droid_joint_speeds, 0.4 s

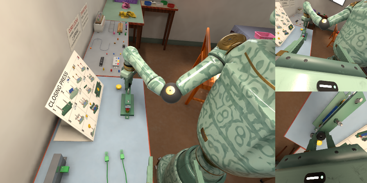R joints 56 -23 59 93 -8 -129 24, 472 -364 120, 0 0 -100, 55 84 0, 29. L joints 18 37 0 114 154 -107 163, 359 172 314, -14 -97 -18, -99 12 10, 110. Torso joints 377. Base. Camera 503 327 738, -9 -71 -70, -99 4 10

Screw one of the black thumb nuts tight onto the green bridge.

[-0.01, -0.01, 0.00, 0.01, -0.02, 0.02, 2.06, 0.79, 0.00, 0.00, 0.00, 0.00, 0.00, 0.00, 0.00, 0.00, 0.001, 0.000, 0.000, 0.000]
